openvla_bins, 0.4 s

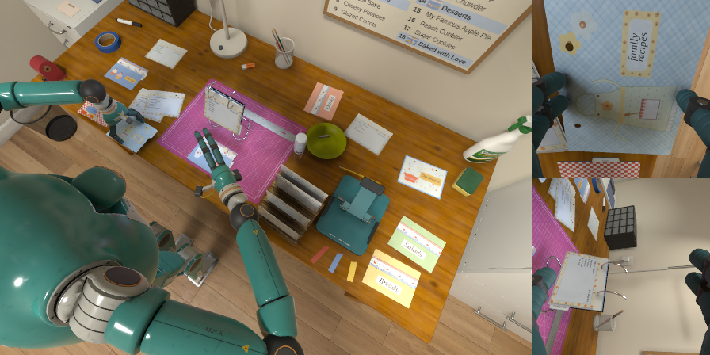R -168 -78 739, -49 -75 44, 1 -51 -86, 119, tips 0 -69 146, 12 67 147, -12 67 147. L -549 -193 1049, 2 35 94, -52 80 -29, 99, tips 0 59 146, 12 -57 147, -12 -57 147. Base. Camera 948, -1 -35 -94

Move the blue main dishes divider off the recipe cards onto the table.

128 128 128 128 128 128 242 128 128 128 128 128 128 128 128 128 127 132 136 128 128 128 169 128 128 128 128 128 128 128 128 128 128 128 128
